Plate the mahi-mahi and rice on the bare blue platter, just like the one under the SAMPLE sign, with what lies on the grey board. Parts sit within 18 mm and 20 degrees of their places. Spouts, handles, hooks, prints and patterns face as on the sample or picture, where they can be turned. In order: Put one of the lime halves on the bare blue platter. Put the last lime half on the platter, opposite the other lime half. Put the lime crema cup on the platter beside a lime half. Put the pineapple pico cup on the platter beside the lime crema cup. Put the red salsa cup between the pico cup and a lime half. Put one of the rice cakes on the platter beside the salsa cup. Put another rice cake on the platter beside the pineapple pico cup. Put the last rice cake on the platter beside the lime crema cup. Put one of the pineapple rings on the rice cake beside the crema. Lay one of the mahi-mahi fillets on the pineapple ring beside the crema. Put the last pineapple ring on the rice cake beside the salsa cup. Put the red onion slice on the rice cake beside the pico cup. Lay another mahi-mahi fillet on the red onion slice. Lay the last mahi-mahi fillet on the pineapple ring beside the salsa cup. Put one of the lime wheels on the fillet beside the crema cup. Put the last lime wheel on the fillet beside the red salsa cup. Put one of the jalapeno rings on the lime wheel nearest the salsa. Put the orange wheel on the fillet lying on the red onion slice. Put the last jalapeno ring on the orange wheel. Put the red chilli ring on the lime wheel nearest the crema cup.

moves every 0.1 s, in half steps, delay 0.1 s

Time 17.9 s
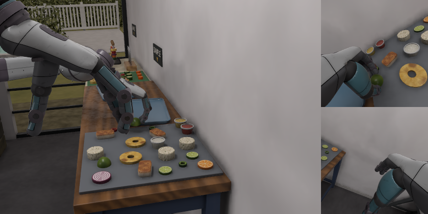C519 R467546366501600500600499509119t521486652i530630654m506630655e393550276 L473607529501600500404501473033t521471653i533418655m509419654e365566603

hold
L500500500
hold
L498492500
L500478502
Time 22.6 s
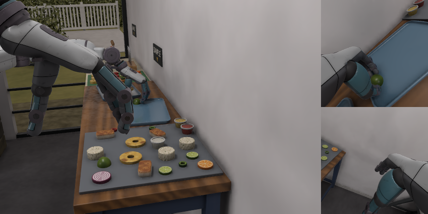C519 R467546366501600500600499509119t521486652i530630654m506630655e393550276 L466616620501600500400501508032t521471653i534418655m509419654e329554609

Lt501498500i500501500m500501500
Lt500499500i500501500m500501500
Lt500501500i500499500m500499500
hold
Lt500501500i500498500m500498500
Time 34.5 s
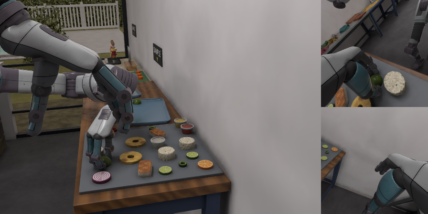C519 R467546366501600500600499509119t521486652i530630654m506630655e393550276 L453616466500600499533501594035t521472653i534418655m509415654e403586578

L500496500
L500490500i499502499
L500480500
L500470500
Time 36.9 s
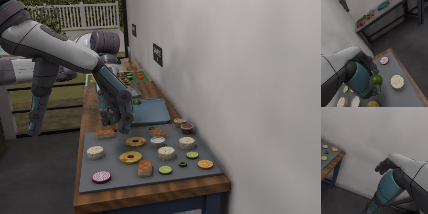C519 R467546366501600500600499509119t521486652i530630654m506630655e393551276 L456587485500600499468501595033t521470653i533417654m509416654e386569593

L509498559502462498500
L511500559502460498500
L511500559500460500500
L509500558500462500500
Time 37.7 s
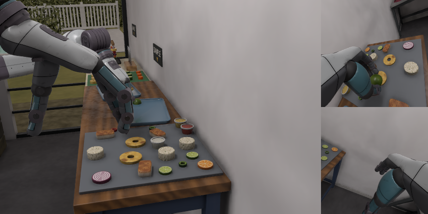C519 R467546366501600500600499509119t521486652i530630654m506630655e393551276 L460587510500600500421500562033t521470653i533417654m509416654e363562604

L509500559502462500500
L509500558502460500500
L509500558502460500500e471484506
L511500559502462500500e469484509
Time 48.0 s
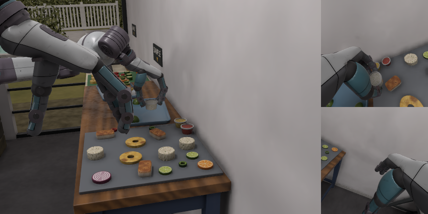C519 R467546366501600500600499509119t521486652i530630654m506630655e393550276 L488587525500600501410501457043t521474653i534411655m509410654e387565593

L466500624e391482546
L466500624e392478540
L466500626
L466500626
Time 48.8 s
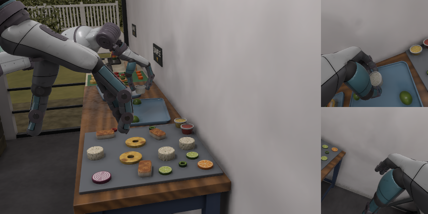C519 R467546366501600500600499509119t521486652i530630654m506630655e393550276 L474587578500600501410500457043t521474653i534411655m509410654e345556608

L470540613
L476562585
L484574557
L492574530500500500500t502496499i499502499m500501500
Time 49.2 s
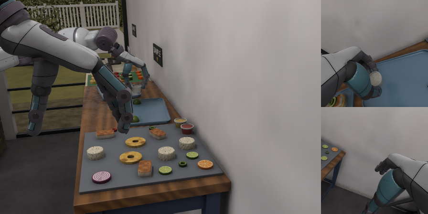C519 R467546366501600500600499509119t521486652i530630654m506630655e393550276 L467594601500600501410500457043t521474653i534411655m509410654e331552609

L497564513
L498544502
L498528500
L500512500
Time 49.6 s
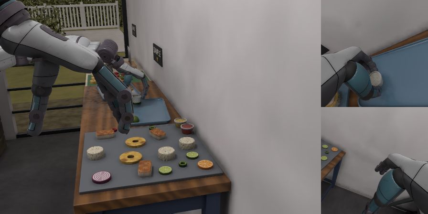C519 R467546366501600500600499509119t521486652i530630654m506630655e393550276 L466608606500600501410500457043t523474653i533411654m509410654e328552609

L500504500
Lt499496500
hold
L500502500
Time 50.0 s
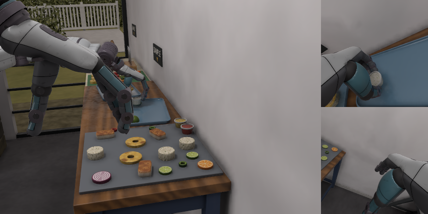C519 R467546366501600500600499509119t521486652i530630654m506630655e393550276 L466609606500600501410501457043t523474653i533411654m509410654e328553609

L500508500
L502516502
L502518502
L500514500t500497500i500502500
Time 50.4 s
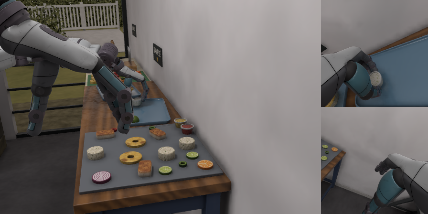C519 R467546366501600500600499509119t521486652i530630654m506630655e393550276 L467611606500600501410500457043t522474653i533411654m509410654e328553609

L500508500t500499500i500501500m500501500
Lt500501500i500499500m500499500
hold
Lt500501500i500499500m500499500
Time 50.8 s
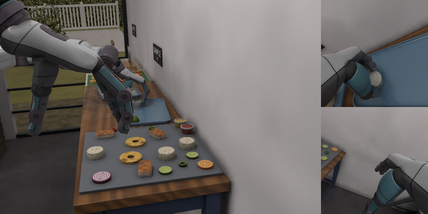C519 R467546366501600500600499509119t521486652i530630654m506630655e393550276 L467613606500600501410500457044t522475653i534410654m509410654e329553609

Lt500501500i500499500m500498500
Lt500503500i500497500m500497500
Lt500505500i500495500m500495500
L500496500t500502500i500497500m500498500
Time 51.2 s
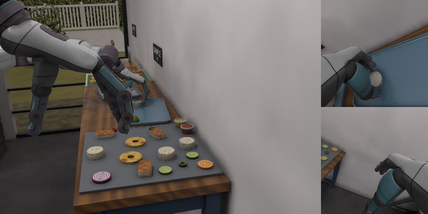C519 R467546366501600500600499509119t521486652i530630654m506630655e393550276 L467613606500600501410501457048t522476653i534408654m509407654e329553609

L500488500t500504500i500495500m500496500
L500476500t500504500i500496500m500496500
L500460500t500504500
L503446495498496500500
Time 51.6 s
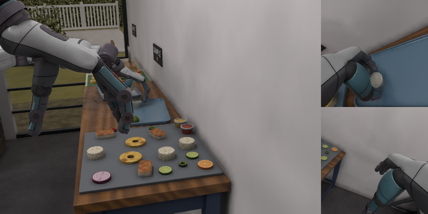C519 R467546366501600500600499509119t521486652i530630654m506630655e393550276 L467611606500600501410501457058t521481653i534402654m509402654e328553609

L506432490498490498500i500499500
L518424478498480498500
L532422460498472498500e555512500
L548436438496466499500e583518496
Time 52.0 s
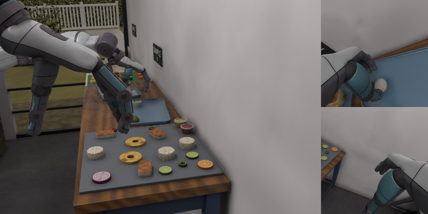C519 R467546366501600500600499509119t521486652i530630654m506630655e393550276 L468597604501600499413501450062t521483653i534401654m509401654e331553609

L559454424495464497500
L563480414497464497500
L567492412497464497500
L566498410497466497500
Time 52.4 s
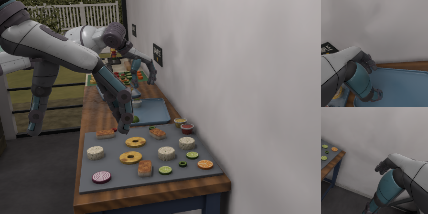C519 R467546366501600500600499509119t521486652i530630654m506630655e393550276 L479587589505600496429500430062t521483653i534401654m509401654e350558607

L566500410499466496500
L564502410499464496500e621522455
L564502408499464496500e621518447
L562502409499464494500e614516442
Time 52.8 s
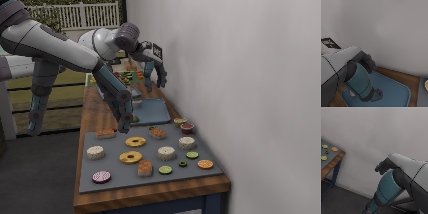C519 R467546366501600500600499509119t521486652i530630654m506630655e393551276 L493587570509599495449500414062t521483653i534401654m509401654e375564599

L560502409499466494500
L560512411499466496500e608502431
L563526413501466496500e601480431
L557540426501468494500e581466441
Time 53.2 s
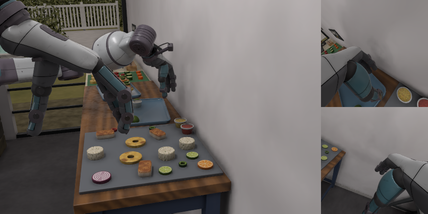C519 R467546366501600500600499509119t521486652i530630654m506630655e393550276 L506588552514599496473500404062t521483653i534401654m509401654e398566586

L545554445501476496500e554472457
L528560467500486498500e535476472
L515558484500494498500e515494486
L507546494e502508498
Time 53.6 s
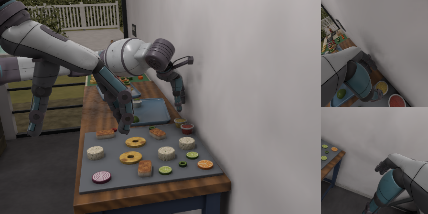C519 R467546366501600500600499509119t521486652i530630654m506630655e393550276 L516598539516599499491501400062t521483653i534401654m509401654e411560576

L502536498e498514500
L500520498e500506500
L500508500
hold
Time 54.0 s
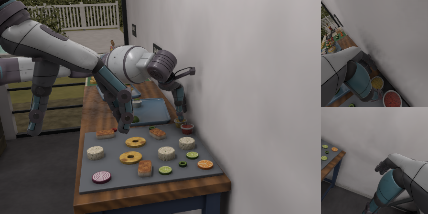C519 R467546366501600500600499509119t521486652i530630654m506630655e393550276 L517606538517599499492501400062t521483653i534401654m509401654e412562576

hold
L498516502500510500500
L499532504500518500500t500498500i500502500m500502500
L499534504t500495500i500505500m500505500
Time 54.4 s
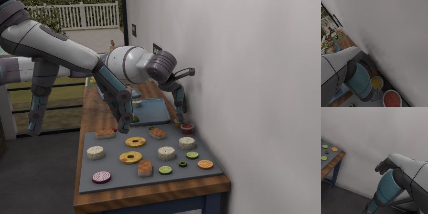C519 R467546366501600500600499509119t521486652i530630654m506630655e393550276 L517607538517598499489501401062t521483653i534401654m509401654e411562576

L500522502498504500500t500496500i500502500m500502500
L500512500t500496500i500501500m500501500
Lt500496500i500501500m500501500
L500500500
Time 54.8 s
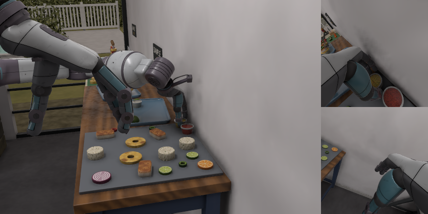C519 R467546366501600500600499509119t521486652i530630654m506630655e393550276 L517612539517599497484500401055t522479653i534404654m509404654e409565578

Li500502500m500502500
Lt500498500i500502500m500502500
Lt500499500i500501500m500501500
Lt500496500i500504500m500504500
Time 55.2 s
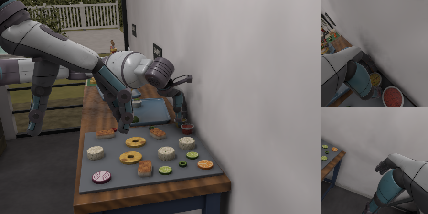C519 R467546366501600500600499509119t521486652i530630654m506630655e393550276 L517613539517599497484500401050t522476653i534406654m509406654e409565578

Lt500495500i500505500m500505500
Lm500505500
Lt500501500i500505500m500499500
Li500505500
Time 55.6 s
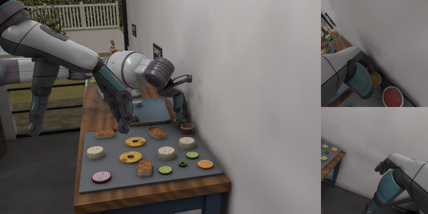C519 R467546366501600500600499509119t521486652i530630654m506630655e393550276 L517612539517599497484500401044t522474654i534410654m509409655e409565578

Lt500496499i500499500m500502499
Lt500493499i500499500m500504500
Lm500503500
L500494500t500495499i500502499
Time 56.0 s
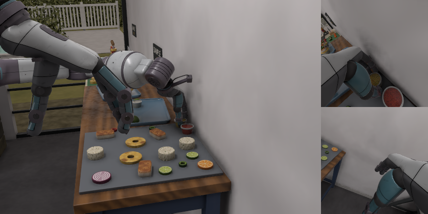C519 R467546366501600500600499509119t521486652i530630654m506630655e393550276 L517612539517599497484500401044t522474653i534411655m509409655e409565578

L500486500m500503499
L500472500
L500464500
L500460500e500476502
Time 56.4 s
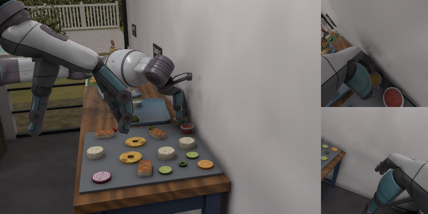C519 R467546366501600500600499509119t521486652i530630654m506630655e393551276 L517610539517599497484500401043t522474653i534411654m509409655e409564578

L500464500
L500476500
hold
hold
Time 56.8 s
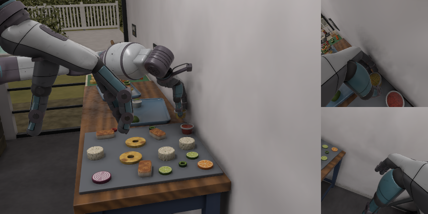C519 R467546366501600500600499509119t521486652i530630654m506630655e393550276 L517602539517598497484500401043t522474653i534411654m509409655e409560578

hold
hold
L498486500
L497472503500502500500
L492456508500506500500
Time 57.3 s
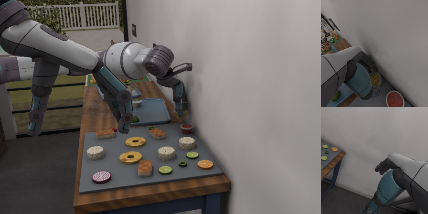C519 R467546366501600500600499509119t521486652i530630654m506630655e393550276 L517602539517599497484500401043t522474653i534411654m509409655e410560578

L482448518500512500500
L461444537500522500500
L443450556500528500500e418476563
L431468566500530500500e395482572
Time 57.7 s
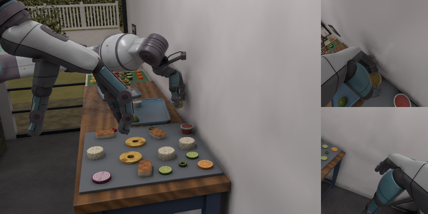C519 R467547366501600500600499509119t521486652i530630654m506630655e393550276 L513591543517599496475500403043t522474653i534411654m509409655e404556583

L426484572498530500500e382490571
L424494574498530500500
L422498572498530500500
L422500572498530500500
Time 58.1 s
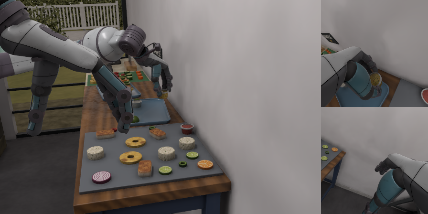C519 R467546366501600500600499509119t521486652i530630654m506630655e393550276 L497587557516599493454501411043t522474653i534411654m509409655e380553598

L424500574498530500500
L424504574498530500500
L424508572498530500500
L427524569498530500500
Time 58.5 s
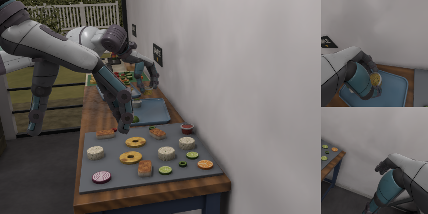C519 R467546366501600500600499509119t521486652i530630654m506630655e393550276 L481587573513599489435501424043t522474653i534411654m509409655e353553607

L434540564498530500500
L448560550498524500500
L465572534500516500500
L482570518500508500500
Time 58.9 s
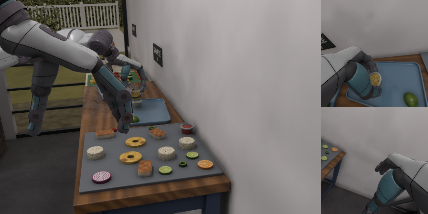C519 R467546366501600500600499509119t521486652i530630654m506630655e393550276 L467595586511599487421500439043t522474653i534411654m509409655e329551609

L493558508
L498542502
L498528500
L498512500
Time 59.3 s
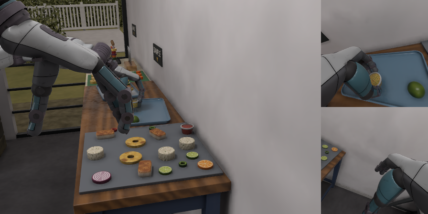C519 R467546366501600500600499509119t521486652i530630654m506630655e393550276 L465607588510599486419500442043t522474653i534411654m509409655e325551609

hold
hold
hold
L502508500
L502518502
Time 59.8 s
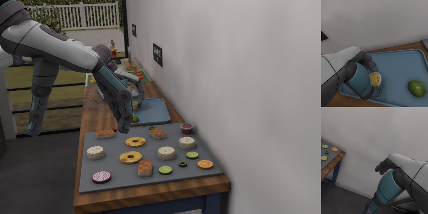C519 R467546366501600500600499509119t521486652i530630654m506630655e393550276 L464609588510599486419500442043t522474653i534411654m509409655e325551609

L500518502
L500512500t501497500i499501500m500502499
L500508500t500499500i500501500m500501500
Lt500501500i500499500m500499500
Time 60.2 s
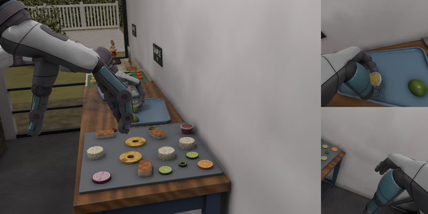C519 R467546366501600500600499509119t521486652i530630654m506630655e393550276 L465612588510599486419500442043t522474653i534411654m509409655e325552609

hold
Lt500501500i500499500m500499500
Lt500501500i500498500m500499500
Lt500503500i500497500m500497500
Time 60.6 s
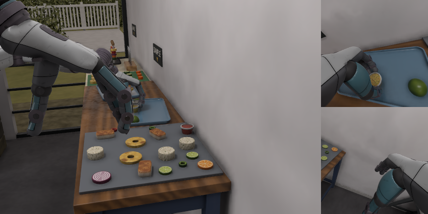C519 R467546366501600500600499509119t521486652i530630654m506630655e393550276 L465613588510599486419500442046t522475653i534410654m509408655e325552609

Lt500505500i500495500m500495500
L500498500t500503500i500497500m500498500
L500492500t500504500i500495501m500496500
L500484500t500504500i500495501
